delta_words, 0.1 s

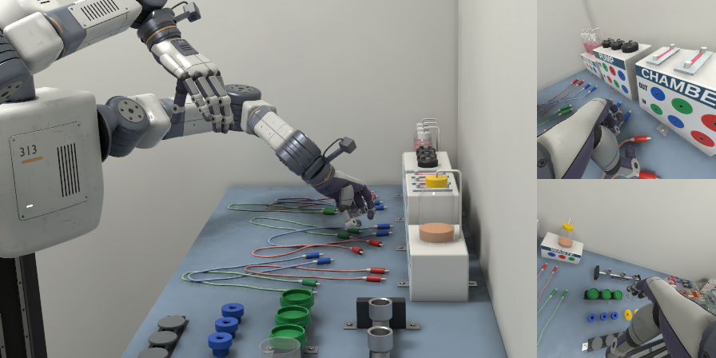R -124 269 1451, 0 100 0, 78 0 -63, 96, tips 15 -12 123, 21 106 124, 4 106 125, -13 107 122, -28 104 102. L 177 571 1793, 36 90 -23, -52 -1 -85, 29, tips 16 -17 107, 16 -78 108, 6 -43 74, -10 -40 66, -21 -39 59. Base. Camera 614, -1 25 97, 100 5 0

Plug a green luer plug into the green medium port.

R right 0 L left 6 up 1 away 16 ccw 1 close 4t501495500i501505500m500500500r500500500l501500500 B500500500
